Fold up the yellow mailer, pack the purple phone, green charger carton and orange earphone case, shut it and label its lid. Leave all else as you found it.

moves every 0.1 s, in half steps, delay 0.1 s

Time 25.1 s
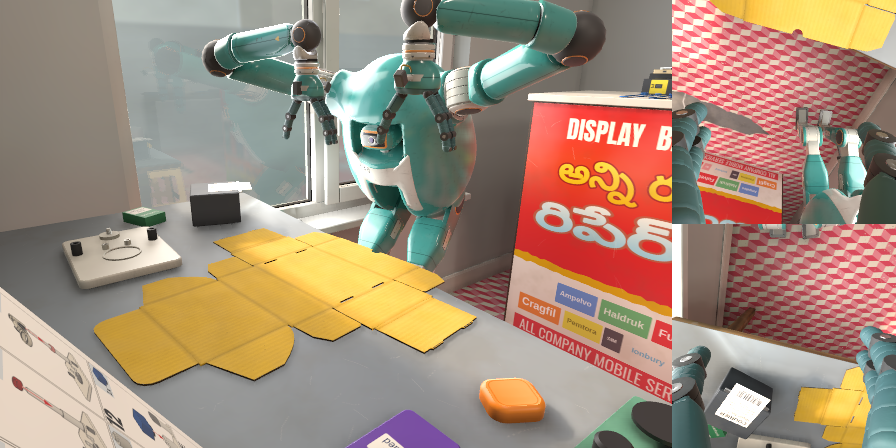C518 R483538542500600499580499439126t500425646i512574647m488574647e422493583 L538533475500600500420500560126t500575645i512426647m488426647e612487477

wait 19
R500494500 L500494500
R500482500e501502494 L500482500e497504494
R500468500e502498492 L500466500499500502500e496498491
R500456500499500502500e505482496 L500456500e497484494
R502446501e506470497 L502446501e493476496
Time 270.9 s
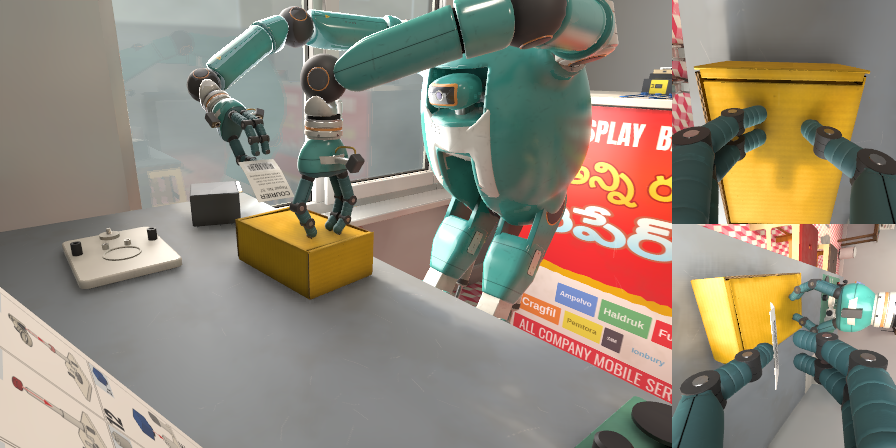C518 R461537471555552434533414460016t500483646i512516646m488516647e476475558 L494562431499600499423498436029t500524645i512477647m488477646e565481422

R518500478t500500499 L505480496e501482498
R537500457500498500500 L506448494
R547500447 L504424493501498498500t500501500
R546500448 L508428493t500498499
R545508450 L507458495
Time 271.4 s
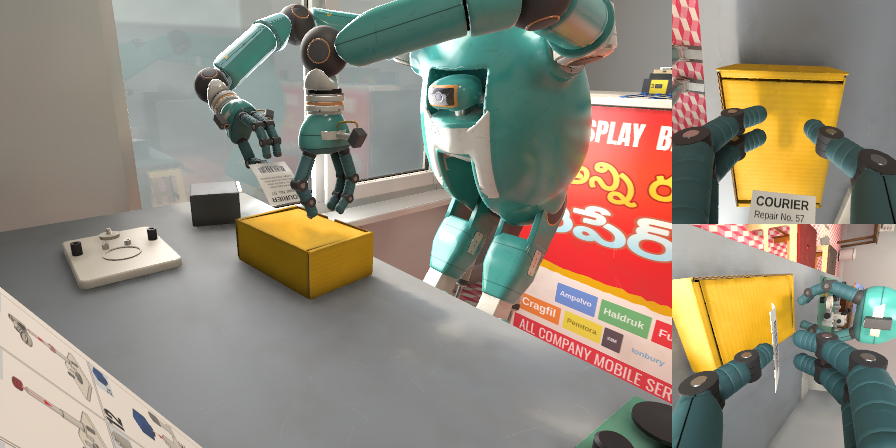C518 R470537460555552434534414461016t500483645i512516646m488516647e478474552 L496549430500600499424499436032t500526646i512477647m488477646e568473421

R544512449
R544514449
R540514456 L498500499
R525510473
hold
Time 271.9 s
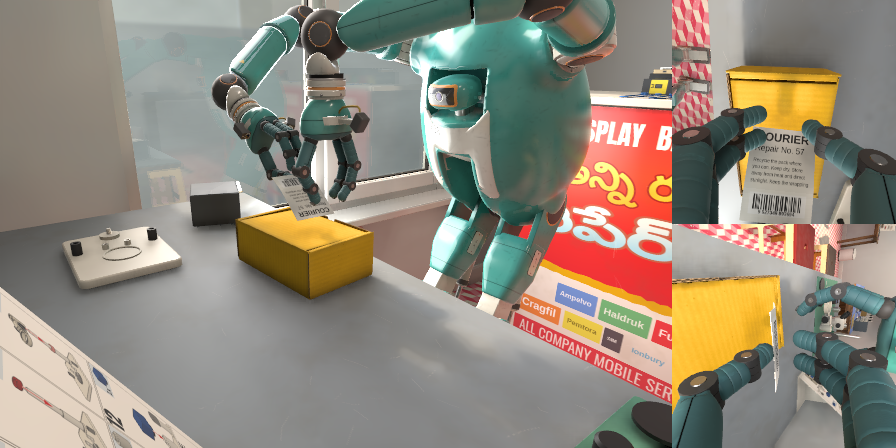C518 R481540448555552435533414461016t500483645i512516646m488516647e481476545 L496547429500600500424500436030t500524645i512477647m488477646e568472421

hold
Rt500500501
hold
R500500500
R502502501
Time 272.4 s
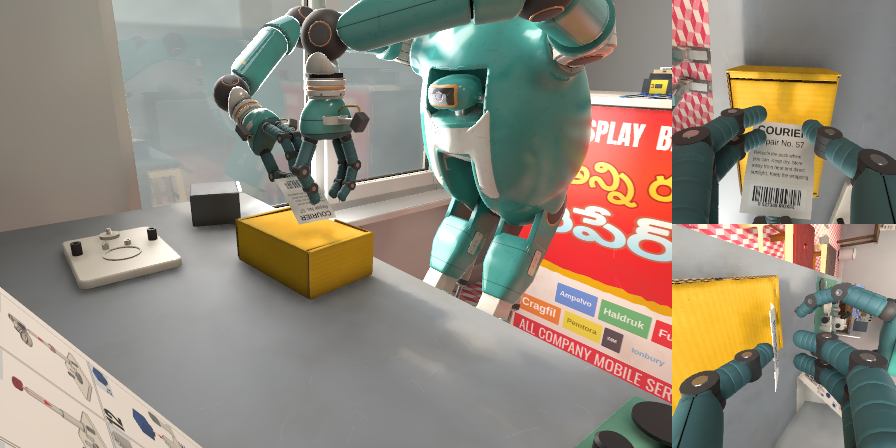C518 R481540448555552434533414461016t500483646i512516646m488516647e481476545 L496547430500600499423500436030t500524645i512477647m488477646e568472421

hold
hold
hold
Rt500500499
hold
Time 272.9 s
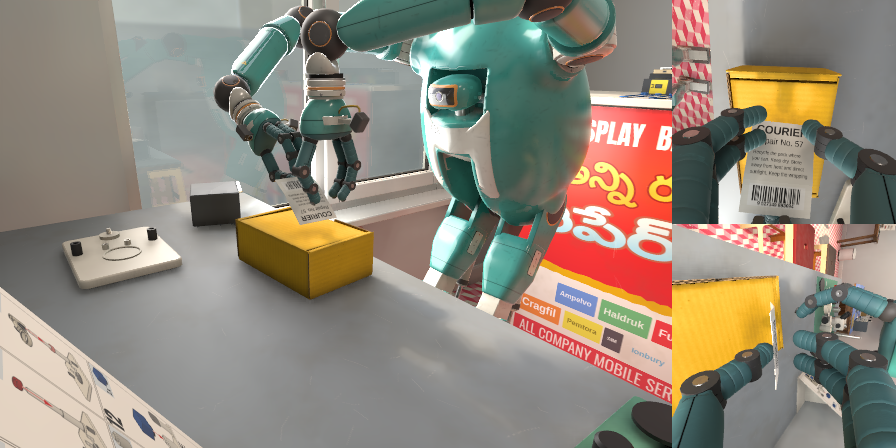C518 R481540448555552434533414461016t500483646i512516646m488516647e481476545 L496547430500600500423500436030t500524645i512477647m488477646e568472421

R501506498502498501500
R501518494504496505500
R502526489506494506500
R502530489506494506500
R500528493508494507500 L496506507
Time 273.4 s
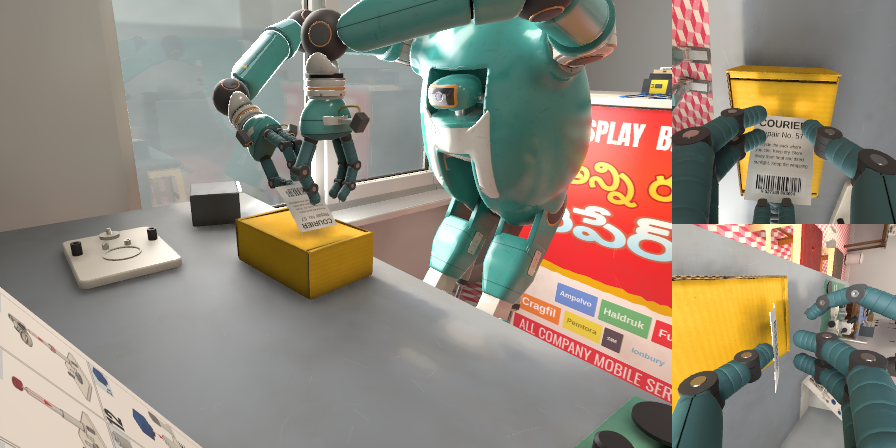C518 R481545447556556439538417459016t500483645i512516646m488516647e483480540 L496547430500600500424500436030t500524645i512477647m488477646e568472421

R498526496511496509500 L483516520
R495528501514498513500 L476524530
R494526506514500513500 L476530530
R495520504514500515500e507494492 L479536525
R499516502519500518500e510486487 L484542519
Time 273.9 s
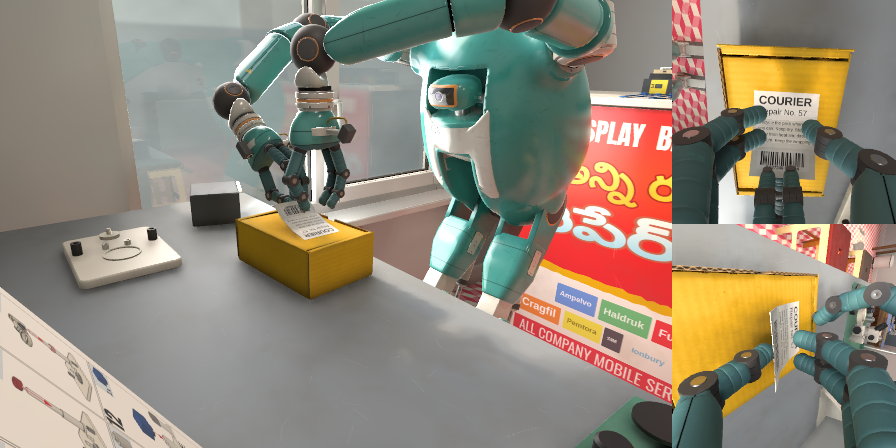C518 R480553447550569447547427450016t500483645i512516646m488516647e486481535 L490554436501600500424500436030t500524645i512477647m488477646e562477426

R497510501518500517500t500500501e512482484 L489540515
R500506500510500510500e508490491 L495534509
L495522504
Rt500501500 L495520504
L498518503
